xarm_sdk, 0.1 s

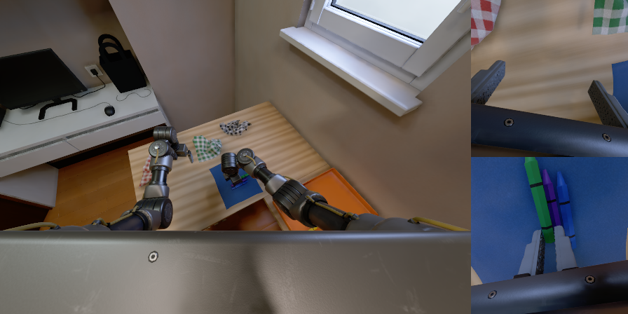R 463 4 38, 6 -11 -99, -89 -46 0, 15. L 542 291 114, 0 0 -100, 0 -100 0, 110. Base. Head 0 58. Camera 119 0 829, 53 0 -85, 0 -100 0
right.set_servo_cartesian([462.7, 3.6, 38.2, -179.9, -7.0, -62.8])
right.set_gripper_position(113)
left.set_servo_cartesian([542.2, 291.1, 113.7, -180.0, 0.0, 0.0])
left.set_gripper_position(850)
base.move(0.0, 0.0, 0.0)
head.move(0.0, 58.1)

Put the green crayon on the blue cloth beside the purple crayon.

right.set_servo_cartesian([457.9, 21.0, 35.0, -179.9, -7.0, -62.8])
right.set_gripper_position(95)
left.set_servo_cartesian([542.3, 291.2, 113.8, -180.0, 0.0, 0.0])
